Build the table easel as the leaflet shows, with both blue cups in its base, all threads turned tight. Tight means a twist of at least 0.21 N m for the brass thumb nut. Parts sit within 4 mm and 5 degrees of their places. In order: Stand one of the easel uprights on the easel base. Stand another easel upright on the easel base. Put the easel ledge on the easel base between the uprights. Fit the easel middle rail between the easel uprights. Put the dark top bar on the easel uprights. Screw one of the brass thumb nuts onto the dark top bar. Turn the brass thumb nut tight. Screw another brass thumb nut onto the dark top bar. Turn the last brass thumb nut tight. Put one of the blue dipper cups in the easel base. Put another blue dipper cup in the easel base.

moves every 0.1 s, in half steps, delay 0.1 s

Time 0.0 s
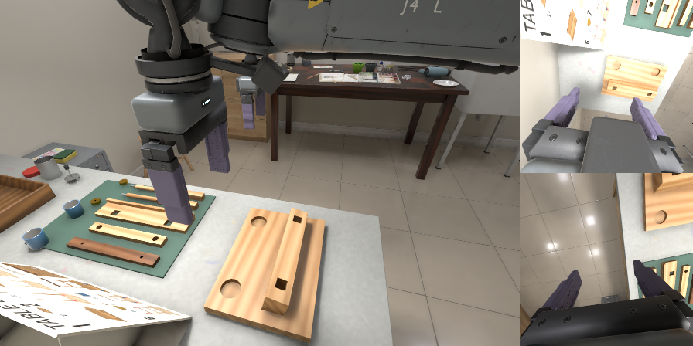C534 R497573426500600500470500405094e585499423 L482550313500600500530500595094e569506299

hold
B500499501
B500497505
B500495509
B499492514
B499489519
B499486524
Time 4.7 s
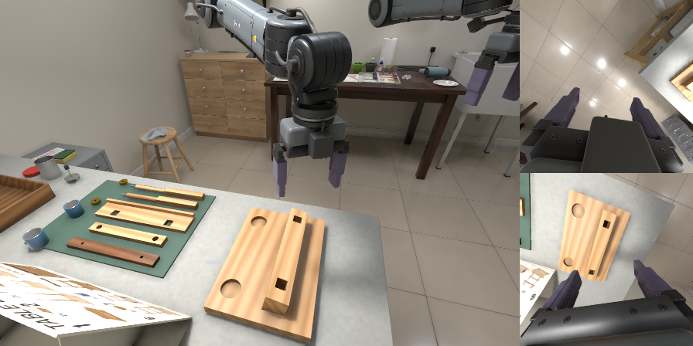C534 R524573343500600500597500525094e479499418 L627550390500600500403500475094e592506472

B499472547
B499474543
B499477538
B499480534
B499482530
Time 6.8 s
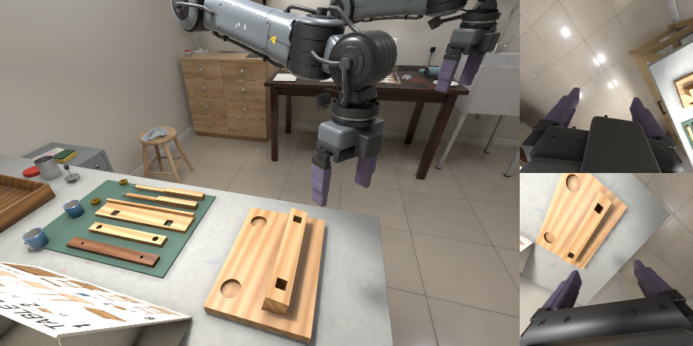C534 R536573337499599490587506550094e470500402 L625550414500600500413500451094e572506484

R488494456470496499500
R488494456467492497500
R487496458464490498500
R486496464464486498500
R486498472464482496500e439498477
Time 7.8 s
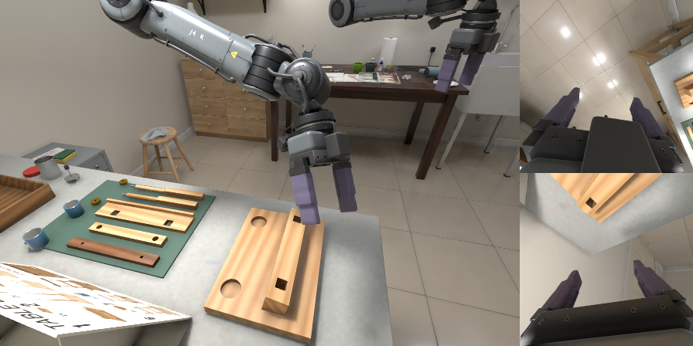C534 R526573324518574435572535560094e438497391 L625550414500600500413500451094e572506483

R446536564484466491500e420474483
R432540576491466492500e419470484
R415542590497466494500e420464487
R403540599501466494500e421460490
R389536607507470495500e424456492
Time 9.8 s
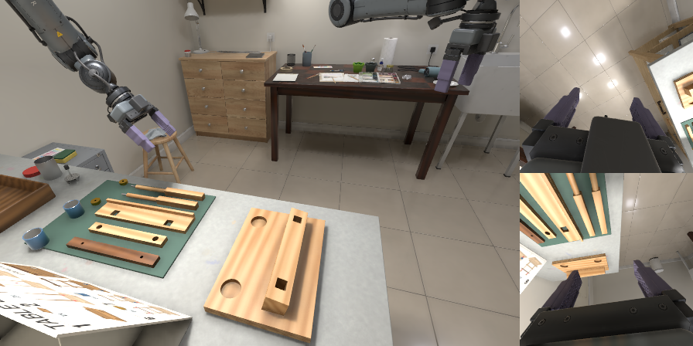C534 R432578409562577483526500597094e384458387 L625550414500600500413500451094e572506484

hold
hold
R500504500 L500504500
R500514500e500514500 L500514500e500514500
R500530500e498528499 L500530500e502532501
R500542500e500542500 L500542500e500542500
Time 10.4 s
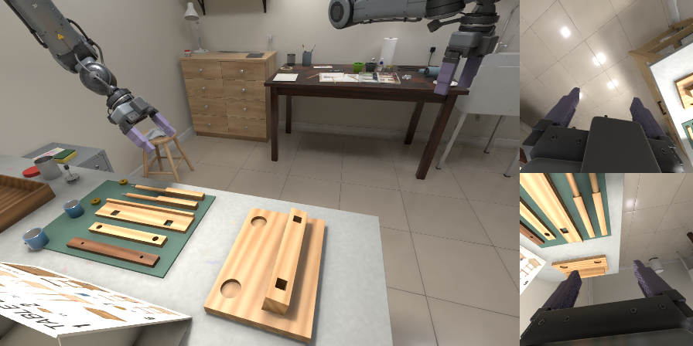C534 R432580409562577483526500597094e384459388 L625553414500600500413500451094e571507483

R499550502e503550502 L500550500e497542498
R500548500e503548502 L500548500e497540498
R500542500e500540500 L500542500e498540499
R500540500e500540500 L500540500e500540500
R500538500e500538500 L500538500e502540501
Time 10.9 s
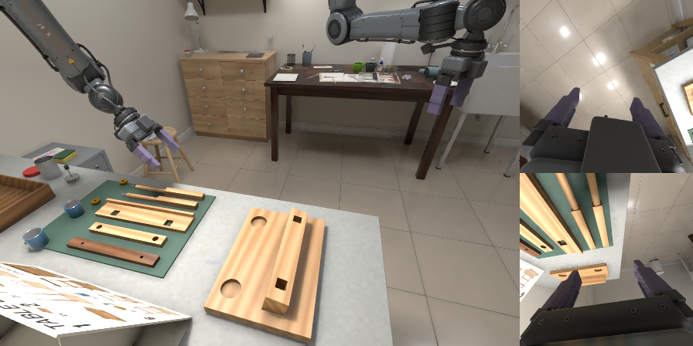C534 R432593409562577483526500597094e384472388 L625566414500600500413500451094e571518483

R500536500e498536499 L500534500e502540501
R501526498e495526497 L500524500e505538503
L500512500e505522503
R500502500
L500500500
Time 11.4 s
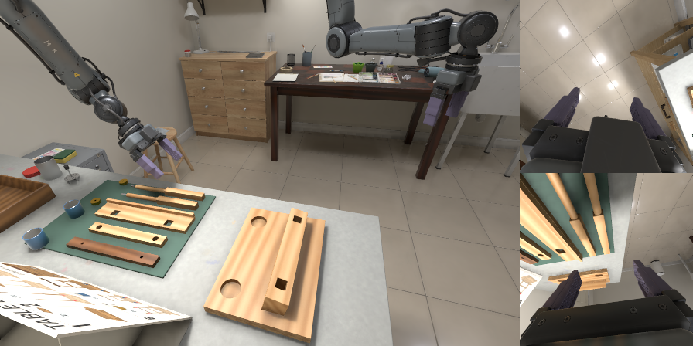C534 R432600409562577483526500597094e384480387 L625572414500600500413500451094e572528484

hold
hold
R499506502501500498460
R499516502501500498460
R502528501500502500460e503520515
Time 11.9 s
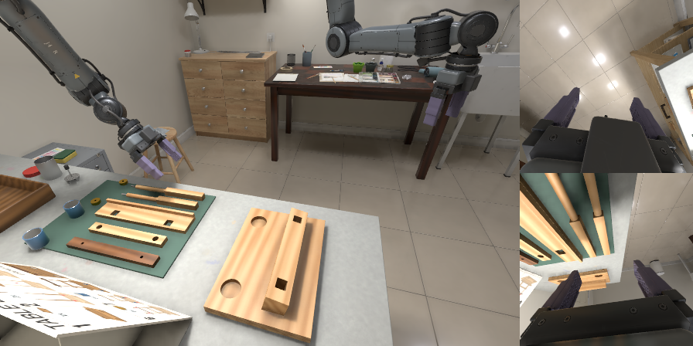C534 R431601409562576483526500597094e384482388 L625572414500600500413500451094e572528484

R502540501e503528523
R498546503e508534523
R499544502500502500460e512534520
R500532500502502501467
R500520500
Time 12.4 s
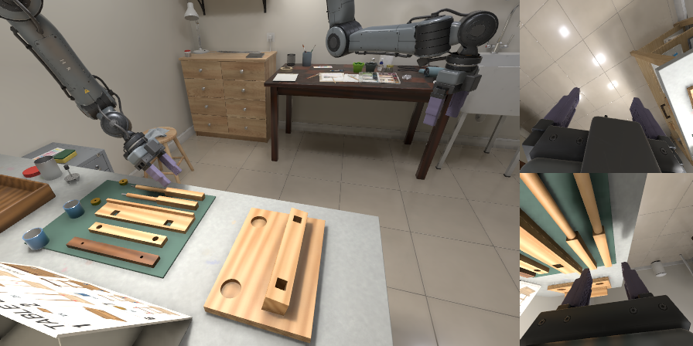C534 R432612410562576483527499596050e387490393 L625572414500600500413500451094e572528484

hold
R500502500
hold
hold
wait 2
R500508500
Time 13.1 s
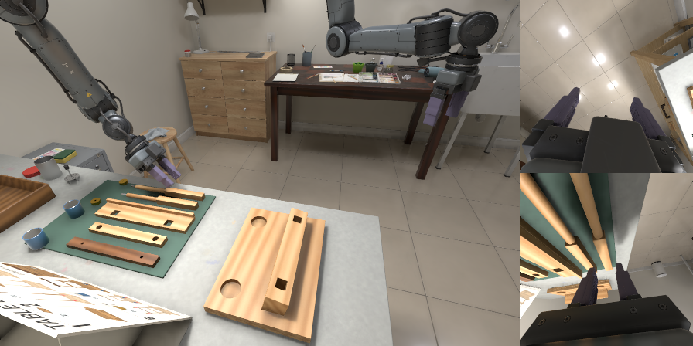C534 R432613410562577483527499596034e387491394 L625572414500600500413500451094e572528484

R500518500498500499500
R500528500
R499534502
R499536502
R500532500
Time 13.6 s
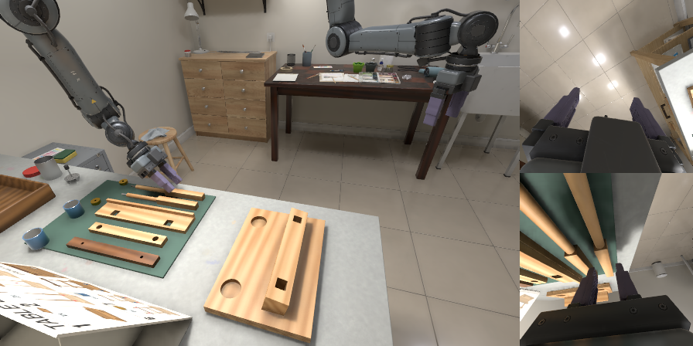C534 R432620410562576482527500596034e390498398 L625572414500600500413500451094e572528484

R500522500
R500514500
R498508499
hold
R500500500
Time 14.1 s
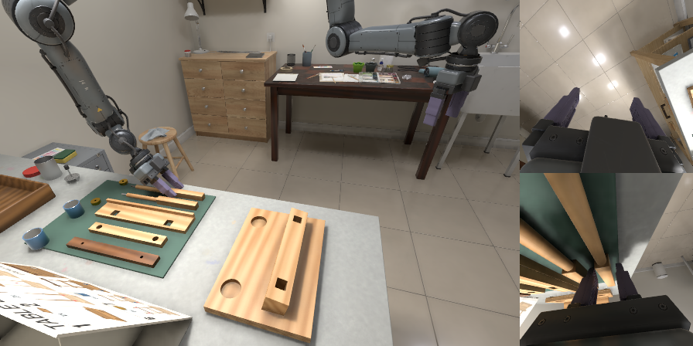C534 R432625410562576482527500596034e392500400 L625572414500600500413500451094e572528484

hold
R500500500500500500492
hold
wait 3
R500500500500500500492
hold
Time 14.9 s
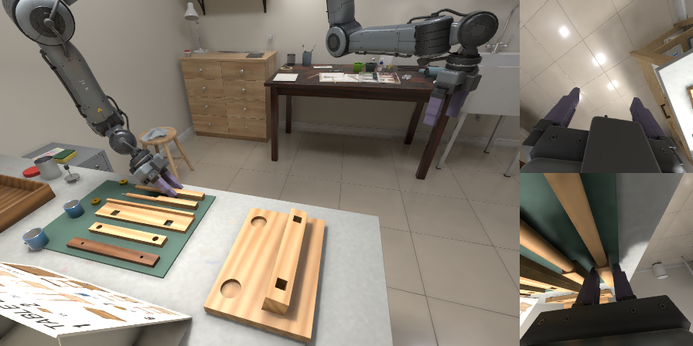C534 R432625410562576482527500596020e392500400 L625572414500600500413500451094e572528484

R500500500500500500492
hold
R500500500500500500492
R500498500
R500488500
R500476500
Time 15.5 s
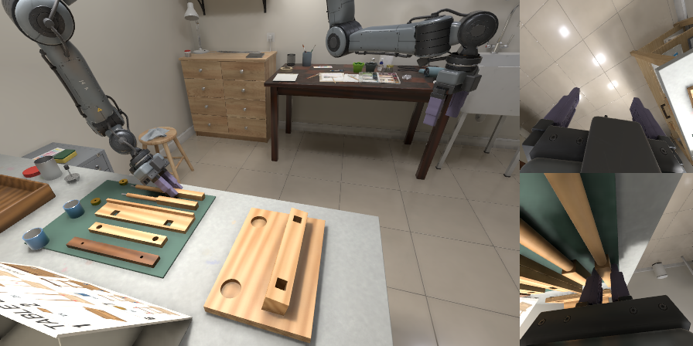C534 R432624410562576482527500596019e391499399 L625572414500600500413500451094e572528484

R501460498497498501500
R504448493496496500500
R512454484492488502500e486462467
R521466475486480504500e496470466
R531476469482476504500
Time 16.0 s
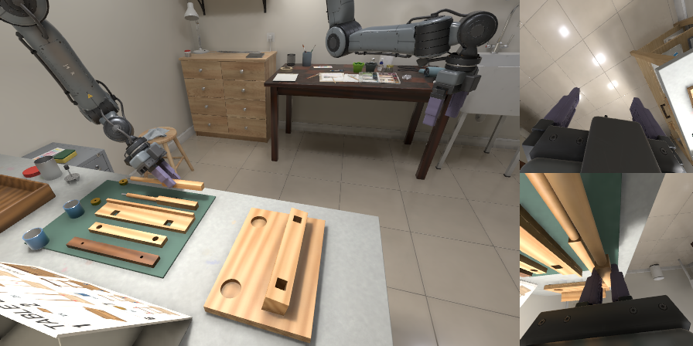C534 R434612406562576483519507598019e387490391 L625572414500600500413500451094e572528484

R532482468478474506500
R533484466478472506500
R532482463478472506500
R532482463478472506500
R532484463480472507500
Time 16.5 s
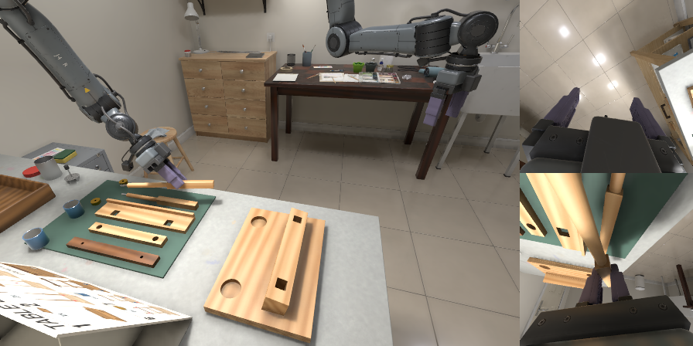C534 R442608398562577483494526596019e388485386 L625572414500600500413500451094e572528484

R532484463478474506500
R532482463478474506500
R531484465478472506500
R532484463478472506500
R534482464478472506500e509486480
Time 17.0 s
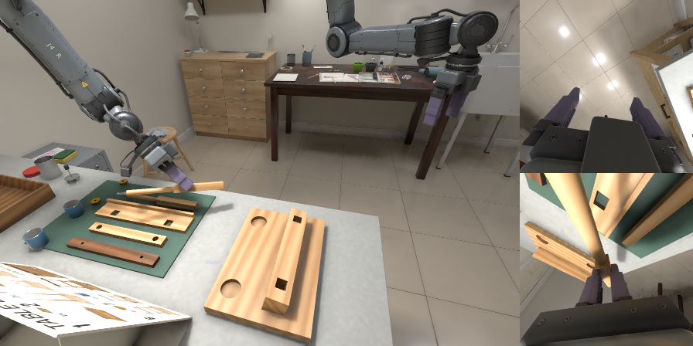C534 R451603387562577483468544584019e388480381 L625572414500600500413500451094e572528484

R534482464478472506500
R532484463478472506500
R531484465478472506500
R532482463477474508500
R532482463477474508500
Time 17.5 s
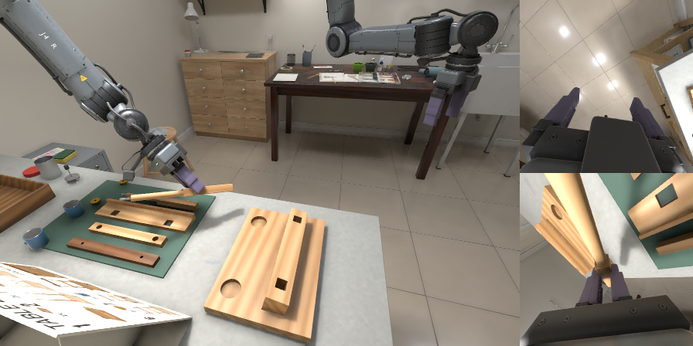C534 R462598376561577483442558558019e390475376 L625572414500600500413500451094e572528484

R534484464478472506500
R532484463480472507500
R534482464480472507500
R532482463478472506500
R532484463478472506500e515492481
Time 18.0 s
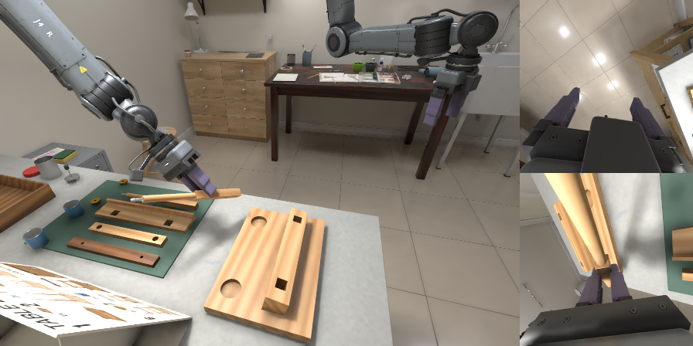C534 R471593366560578483427563527019e393473372 L625572414500600500413500451094e572528484

R532484463478472506500e515490481
R534482464478474506500e516494484
R534482464478474506500e516492484
R532484463478472506500
R531484462478472506500
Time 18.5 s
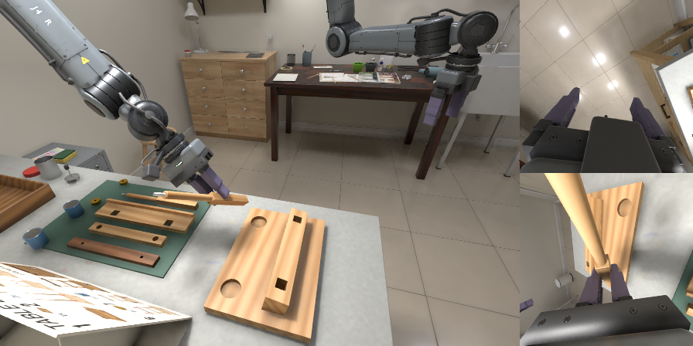C534 R480589355560578483420560493019e397471367 L625572414500600500413500451094e572528484

R532484463478472506500
R534484464477472508500
R534486464477472508500
R532488463478472506500
R533490461480472507500
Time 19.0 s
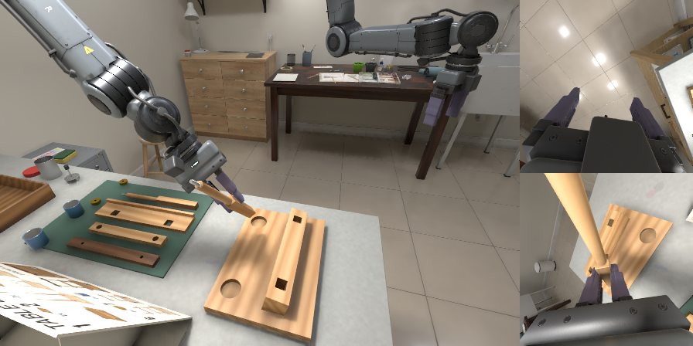C534 R489585345560578482423549459019e403469363 L625572414500600500413500451094e572528484

R535492462480474507500
R535494462478472506500
R534496464478472506500e526506487
R533496461478472506500
R535496462478472506500
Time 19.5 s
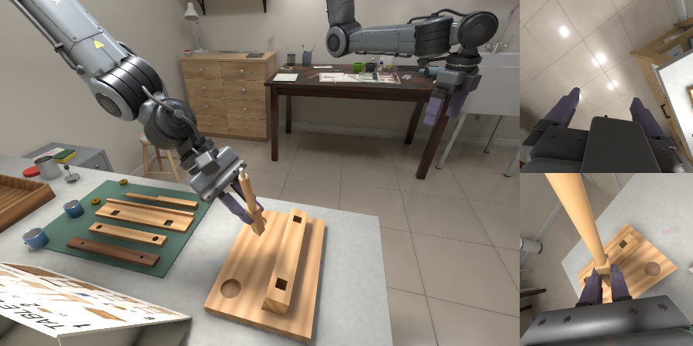C534 R499584334559579482436533431019e411470358 L625572414500600500413500451094e572528484

R536496461478472506500
R535498462479472509500
R533496461480472507500
R533496461478472506500
R534498464478474506500
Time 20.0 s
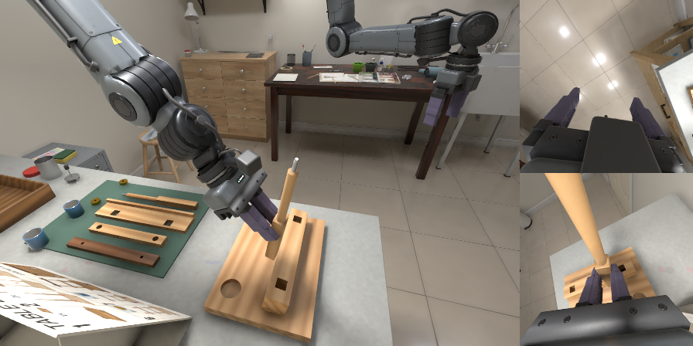C534 R507583324559579483454515412019e419470354 L625572414500600500413500451094e572528484

R530502467480476507500
R521512475485482506500
R508520486492488502500
R499522497
R497518501
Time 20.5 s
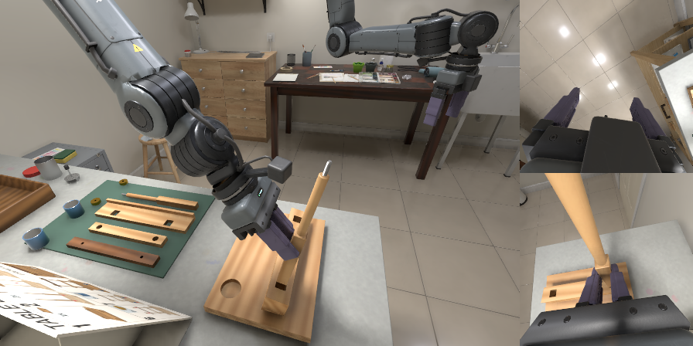C534 R513586318559579482470500404019e429471352 L625572414500600500413500451094e572528484

R500510500
R500504500
hold
hold
hold
R500504500
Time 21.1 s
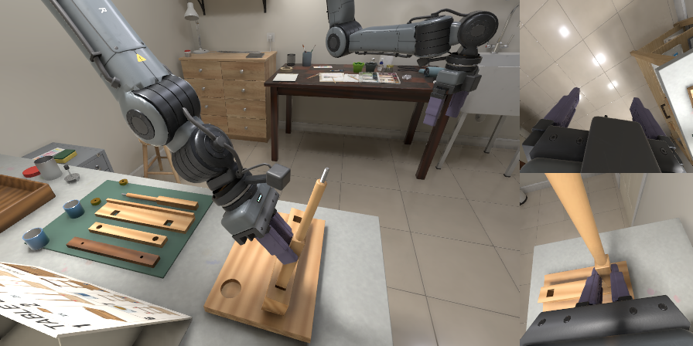C534 R513588318559579482470501405019e430473352 L625572414500600500413500451094e572528484

R499508502499498502500
R499512502
R499514502
R498512503
R497508501
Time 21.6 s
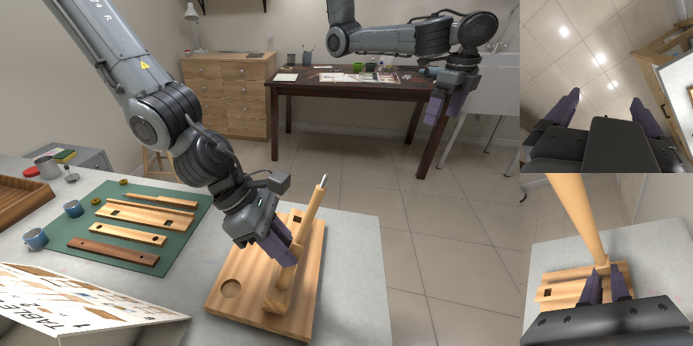C534 R513591318558579482471500404019e431475353 L625572414500600500413500451094e572528484

hold
R500500500
hold
hold
R498504499
R497512501
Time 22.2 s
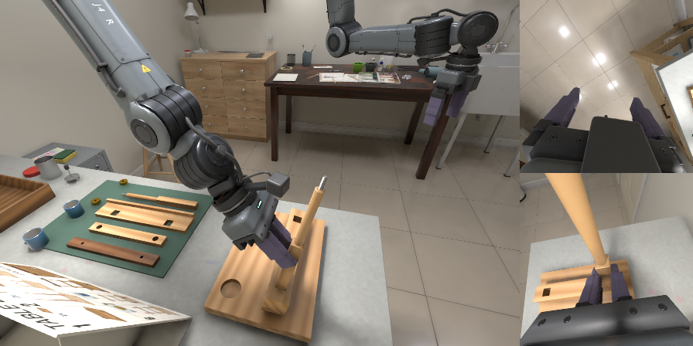C534 R512592318558579482471500404019e431476353 L625572414500600500413500451094e572528484

R496522503
R495528502
R495528502
R496524503
R496516503
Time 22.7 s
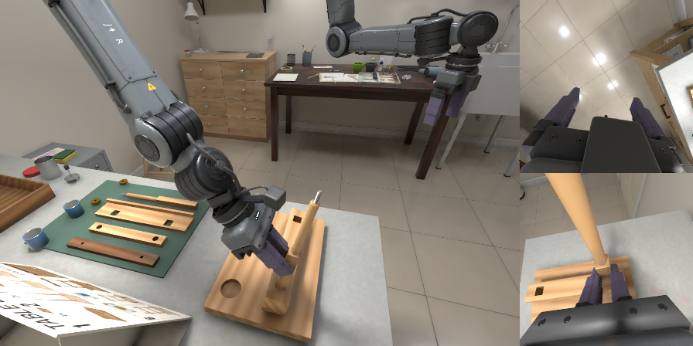C534 R511599319558579482471500404019e434481355 L625572414500600500413500451094e572528484

R497510501
hold
hold
hold
R499504502500500500517
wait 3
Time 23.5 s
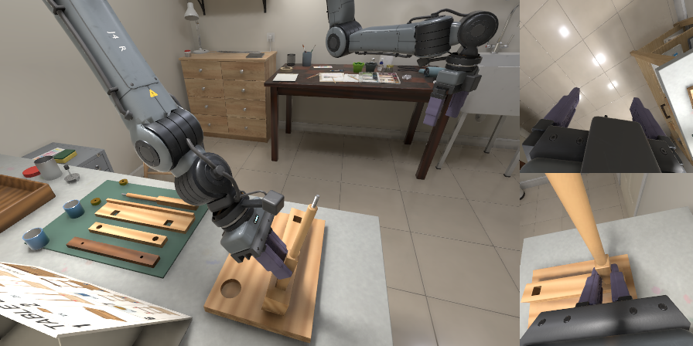C534 R511600319559579482471500404021e434482355 L625572414500600500413500451094e572528484

R500502500
hold
R496496500
R491488504502500505500
R478478506503502511500
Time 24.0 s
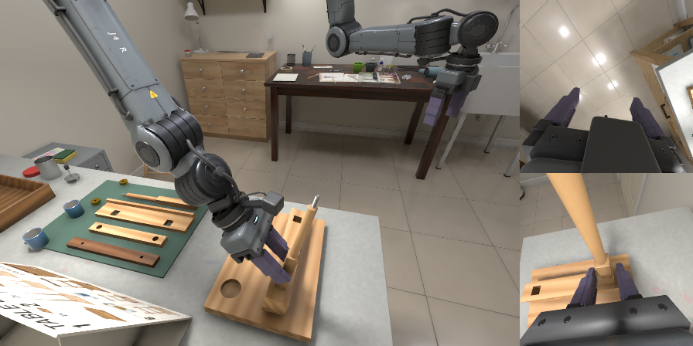C534 R510600319558580483471500404036e433480355 L625572414500600500413500451094e572528484

R467466509506502515500e466462490
R462466515508506514500
R463476521511514509500
R466490527515520502500
R469500531518526496500
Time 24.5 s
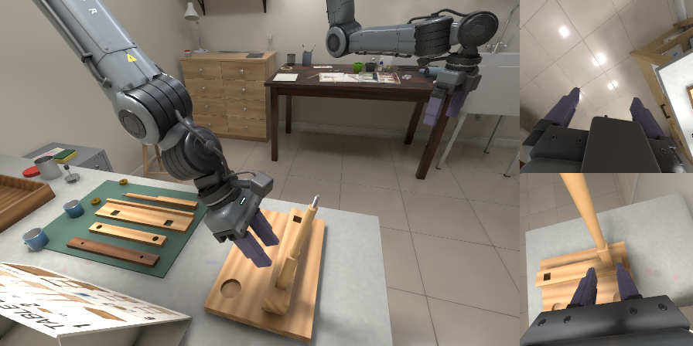C534 R501592324548586485463504407036e423473354 L625572414500600500413500451094e572528484

R469506531519530495500
R471506532518530492500
R472506530518530492500
R470506529517530494500
R472506530517530494500
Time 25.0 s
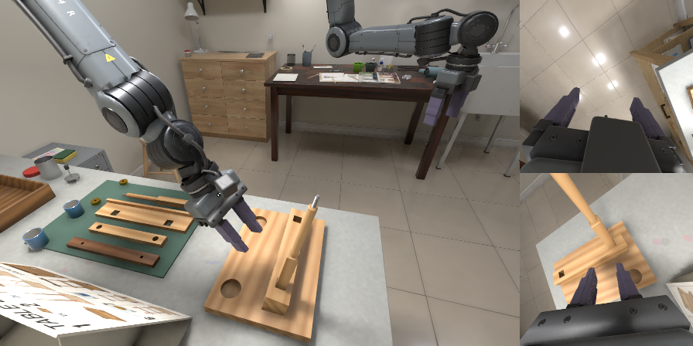C534 R493594332549586486439523424036e413474358 L625572414500600500413500451094e572528484

R471506532518530492500
R471506532517530491500
R469506531516530493500
R469506531517530494500
R472506530518530492500
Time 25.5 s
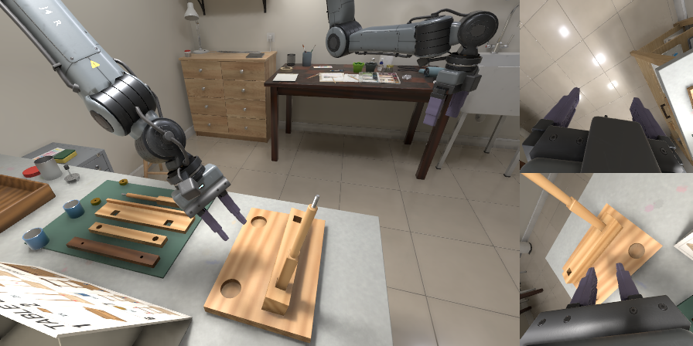C534 R484595341551585485423538449036e405475364 L625572414500600500413500451094e572528484

R470506529518530492500
R471506532519530495500e479496513
R471506532519528495500e482496511
R472506530520528493500
R468506532520528493500
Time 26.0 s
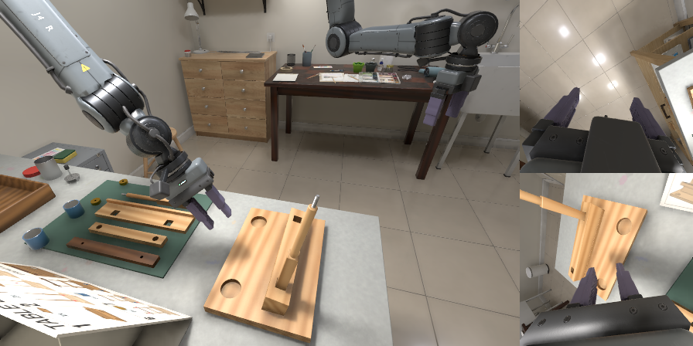C534 R476597349553584486415550481036e398474368 L625572414500600500413500451094e572528484

R471506532520528493500 L500500500
R471506532520530493500
R471506532520530493500
R469506531520528493500
R470506529520528493500
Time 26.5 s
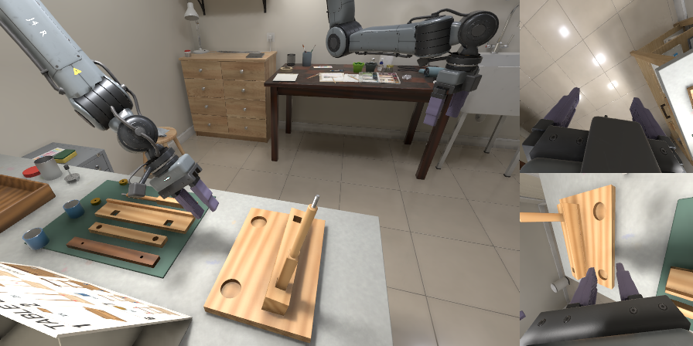C534 R468598358555583487419556516036e393474373 L625572414500600500413500451094e572528484

R472506530520528493500
R471506532520528493500
R471506532520528493500
R471506532520528493500
R469506531520528493500
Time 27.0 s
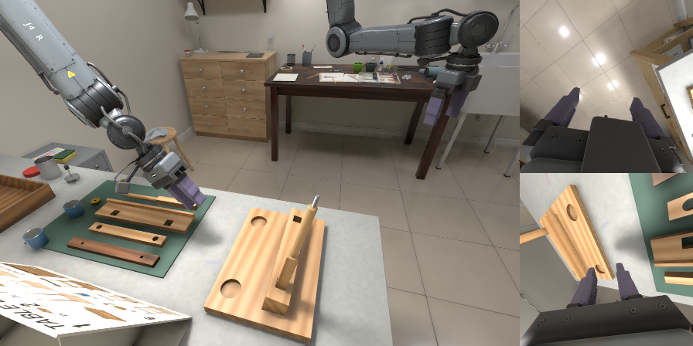C534 R460600367557581488432555548036e389474377 L625572414500600500413500451094e572528484

R469506531520528493500
R470506529520530493500
R472506530520530493500
R471506532520528493500
R469506531520528493500
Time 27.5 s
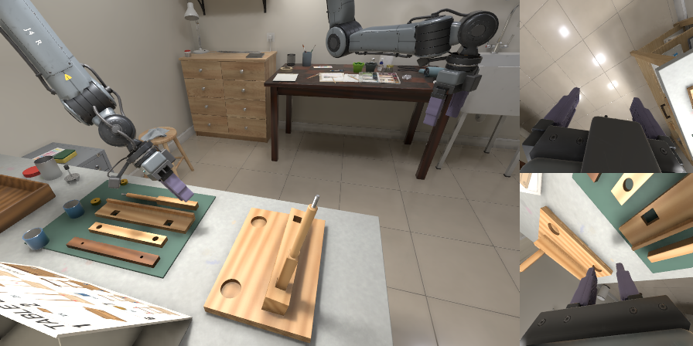C534 R451602376559580487453547575036e385474381 L625572414500600500413500451094e572528484

R470506529520528493500
R472506530520528493500
R471506532520528493500
R469506531520528493500e498506508
R469506531522528494500
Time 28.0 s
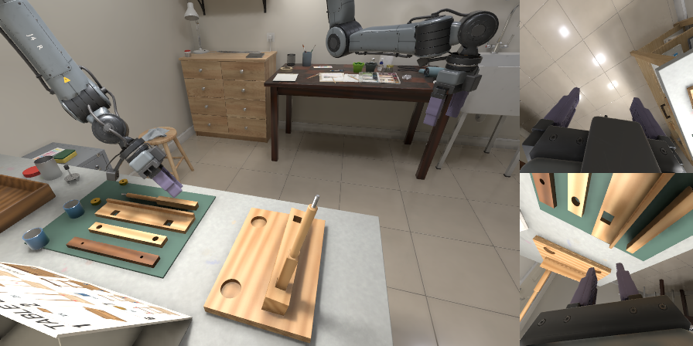C534 R443603384561578486479532592036e384476384 L625572414500600500413500451094e572528484

R472506530519528495500
R472506530519530495500
R471506532520530493500
R472506530520528493500
R469506531520528493500
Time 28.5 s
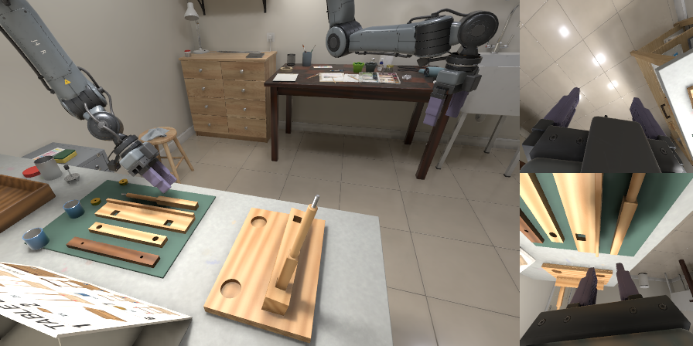C534 R434605393561577484508514599036e382478388 L625572414500600500413500451094e572528483

R474512526517526494500
R478524522515520494500
R488532514509512496500
R494536506
R499528502502502501500
